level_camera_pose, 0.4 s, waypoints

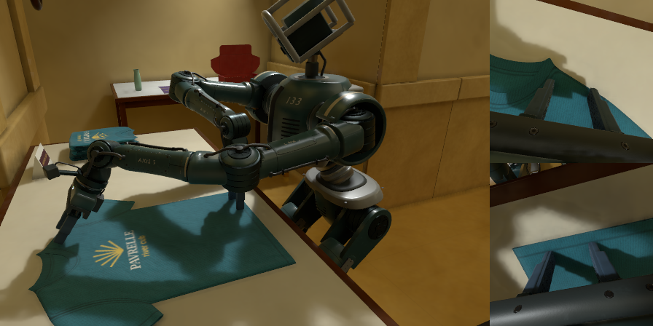R -26 449 855, -1 100 1, 38 1 -93, 50. L -420 442 692, -53 82 -21, -37 0 93, 50. Base. Camera 465, 0 37 93, 100 1 0
R493612464499600501538501407050 L395610423447582479463500593050 B500500500

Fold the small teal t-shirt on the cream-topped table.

R494615464 L395613423
